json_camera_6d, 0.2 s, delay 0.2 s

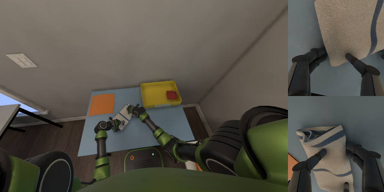R -131 172 963, -20 41 89, 74 66 -13, 48, tips 0 -32 146, 12 32 146, -12 32 146. L -221 285 889, 12 46 88, 77 -60 22, 47, tips 0 33 146, 12 -32 147, -12 -32 147. Base. Head -8 56. Camera 1698, 0 -56 -83
{"right": {"position": [-0.131, 0.172, 0.963], "rotation": [0.636, -0.637, 0.434, 0.744, 0.655, -0.128], "gripper": 0.048, "thumb": [0.000, -0.032, 0.146], "index": [0.012, 0.032, 0.146], "middle": [-0.012, 0.032, 0.146]}, "left": {"position": [-0.221, 0.285, 0.889], "rotation": [-0.631, -0.647, 0.429, 0.767, -0.605, 0.215], "gripper": 0.047, "thumb": [0.000, 0.033, 0.146], "index": [0.012, -0.032, 0.147], "middle": [-0.012, -0.032, 0.147]}, "base": [0.000, 0.000, 0.000], "head": [-0.138, 0.978]}

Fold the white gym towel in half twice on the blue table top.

{"right": {"position": [-0.136, 0.174, 0.973], "rotation": [0.637, -0.636, 0.436, 0.758, 0.619, -0.206], "gripper": 0.049, "thumb": [0.000, -0.034, 0.146], "index": [0.012, 0.032, 0.146], "middle": [-0.012, 0.032, 0.147]}, "left": {"position": [-0.220, 0.288, 0.891], "rotation": [-0.630, -0.644, 0.434, 0.767, -0.604, 0.217], "gripper": 0.050, "thumb": [0.000, 0.033, 0.146], "index": [0.012, -0.033, 0.147], "middle": [-0.012, -0.034, 0.147]}, "base": [0.000, 0.000, 0.000], "head": [-0.139, 0.978]}
